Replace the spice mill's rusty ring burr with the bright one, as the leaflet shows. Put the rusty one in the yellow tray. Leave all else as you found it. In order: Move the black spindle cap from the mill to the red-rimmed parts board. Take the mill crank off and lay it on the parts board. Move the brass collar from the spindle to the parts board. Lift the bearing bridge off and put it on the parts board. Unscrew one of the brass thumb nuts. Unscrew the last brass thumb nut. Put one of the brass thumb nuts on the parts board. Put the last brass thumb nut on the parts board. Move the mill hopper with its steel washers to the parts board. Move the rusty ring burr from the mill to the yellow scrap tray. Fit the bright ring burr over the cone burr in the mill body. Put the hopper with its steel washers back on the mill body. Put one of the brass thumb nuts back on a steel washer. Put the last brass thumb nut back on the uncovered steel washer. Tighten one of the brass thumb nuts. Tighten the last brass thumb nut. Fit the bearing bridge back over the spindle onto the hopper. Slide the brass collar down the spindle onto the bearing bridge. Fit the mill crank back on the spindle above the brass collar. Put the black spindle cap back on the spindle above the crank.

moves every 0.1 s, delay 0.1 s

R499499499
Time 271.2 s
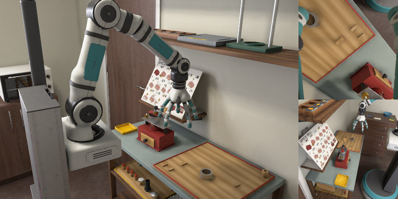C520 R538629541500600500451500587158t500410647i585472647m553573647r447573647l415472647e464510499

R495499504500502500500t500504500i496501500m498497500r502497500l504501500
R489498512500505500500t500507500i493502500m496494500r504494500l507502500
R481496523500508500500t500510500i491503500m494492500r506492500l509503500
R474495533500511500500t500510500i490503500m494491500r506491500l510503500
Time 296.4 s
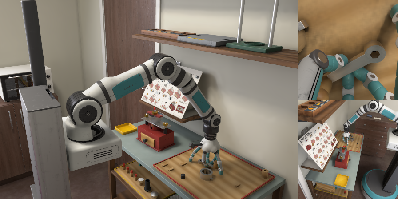C520 R581699554500600499567500575013t500485646i589471645m508512646r492512646l411471645e517563523

hold
hold
R499499500
hold
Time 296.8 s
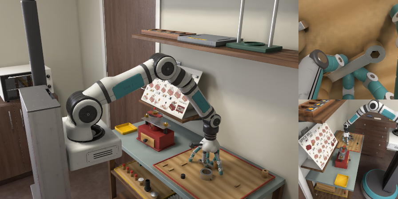C520 R581699554500600500567500575013t500485646i589471645m508512646r492512646l411471645e517563523

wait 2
Rt500507496m501496498r500494497
Rt500501500m500499500r500499500
Rt500499500m500501500r500501500
Rm501501500r499501500
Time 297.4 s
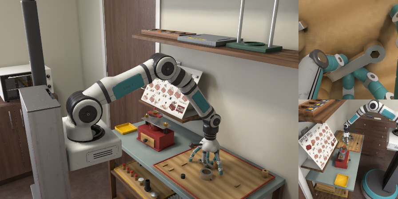C520 R581699554500600500567500575014t500484646i589471645m508512646r492512646l411471645e517563523

Rt500499500
Rt500499500i502500499m502501500r498501500l498499499
Rt500494500i503499499m504504500r496503500l497499499
Rt500489500i512496493m507508500r493508500l487496493
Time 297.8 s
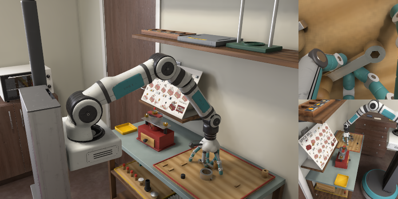C520 R581699554500600499567500575018t500483646i589471645m510514646r490514646l410471644e517563523

Rt500485499i513496492m507509500r493509500l484495491
Rt500488500i513496492m507509501r493510501l485495490
Rt500494501i511497492l488496491
Rt500499501i509497494l492497493
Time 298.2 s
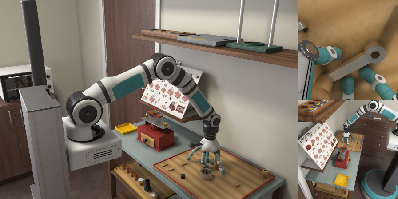C520 R581699554500600499567500575041t500469646i601467638m516522646r484522646l396466637e517563523

Ri508498494m502503500
R499498499i505498495r499502500
Rl498500498
R500498499i501500499
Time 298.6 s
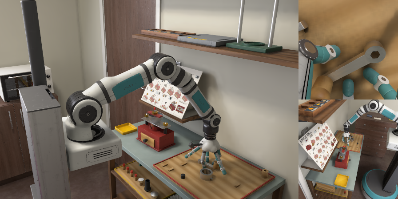C520 R581698554500600499567500575048t500468647i611464631m519526646r481526647l389464631e517562523

R500492499i504499496r500499500l498499498
R499482499i504499496r500499500l497499497
R499469499
R498456500501501500500i503499497l498500498
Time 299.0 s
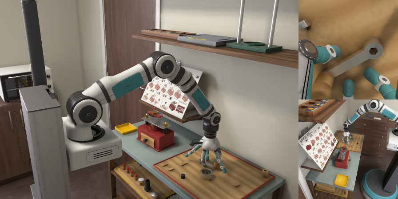C520 R581693554500600500567500575049t500468647i610464632m519526646r481526647l388464630e515557522

R496450502i502499498
R494449505500502500500l498499498
R491450509i504499496
R487451511500501501500
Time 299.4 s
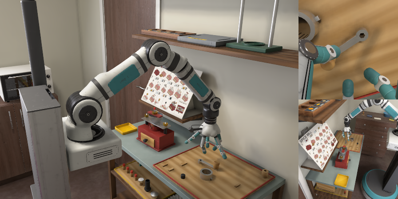C520 R579674555501600500568499573048t500468647i610464632m519526646r481526647l389464631e509546520

R483453515500502501500i503499497l499500499
R479457519i503499497
R476462523500501500500
R472467526500502501500
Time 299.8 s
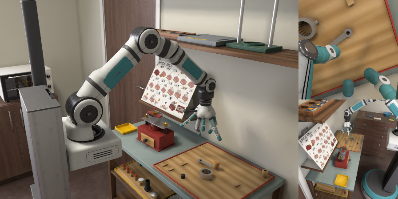C520 R571652564501600500570499572048t500468647i611464631m519526646r481526647l387464629e496532519

R469472529500502501500
R467478531500502500500
R465483533500502500500
R464487534500502501500
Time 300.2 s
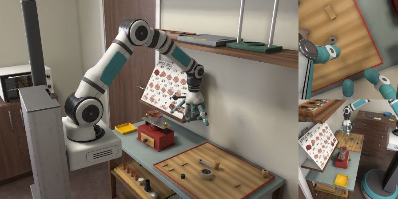C520 R557641577501600500572499569048t500468647i611464631m519526646r481526647l387464629e486527523

R464491534
R464495534500501500500
R463497534
R463498534501501501500
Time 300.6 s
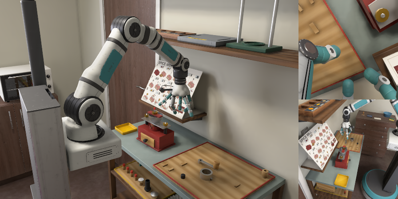C520 R541638593501600499574500568048t500468647i611464631m519526646r481526647l387464629e479526528

R463499534501502501500
R463499534
R463499534501501500500
R464500534
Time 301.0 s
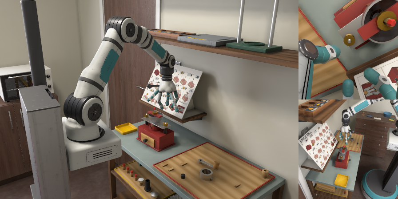C520 R526638607500600499575500566048t500468647i611464631m519526646r481526647l387464629e475527533

R470502528500501500500
R480507518
R490508508501501501500
R496504501
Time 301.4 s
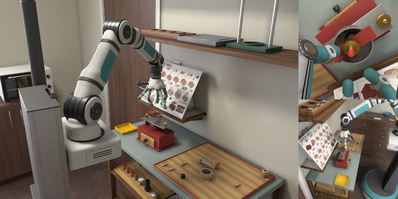C520 R513640620501600499576500565048t500468647i611464631m519526646r481526647l387464629e471531540

hold
hold
R500499499
R500505499
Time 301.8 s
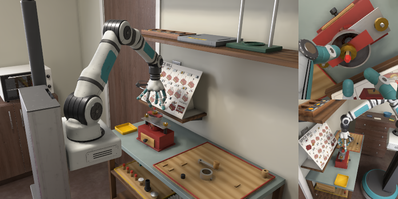C520 R512641620500600500576500565048t500468647i611464631m519526646r481526647l387464629e471531540

R500516498
R499521498
R499519498
R499515498
